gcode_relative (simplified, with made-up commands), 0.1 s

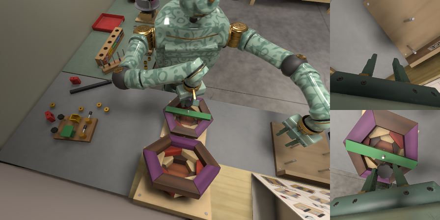R 464 -42 178, -1 0 -100, 26 -97 0, 39. L 643 354 145, 0 0 -100, 93 37 0, 41. Base. Camera 852 -160 790, -50 2 -87, 4 100 -1

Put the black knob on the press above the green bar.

T1 G91 G1 X5.8 Y1.0 Z-1.7 A0.0 B0.0 C0.0 S0.1
